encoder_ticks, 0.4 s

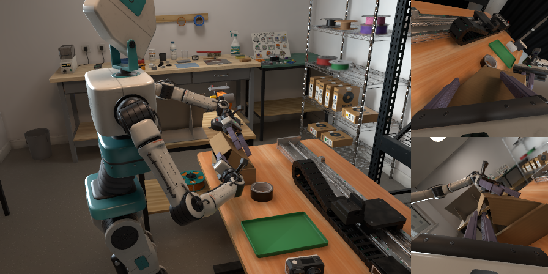R joints 17 35 -46 89 -40 43 -61, 436 8 150, 21 98 0, 68 -15 -72, 12. L joints 70 32 -90 57 -42 55 -40, 584 70 124, 5 -80 -60, -65 -49 58, 122. Torso joints 388. Base. Camera -122 -1246 825, 33 86 -39, 93 -38 -3
2240,2444,1529,3064,1589,2534,1356,12,2840,2407,1028,2696,1566,2672,1595,122,388,0,0,2048

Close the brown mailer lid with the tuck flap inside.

2214,2552,1549,3173,1578,2496,1384,12,2840,2408,1027,2697,1566,2672,1596,122,388,0,0,2048
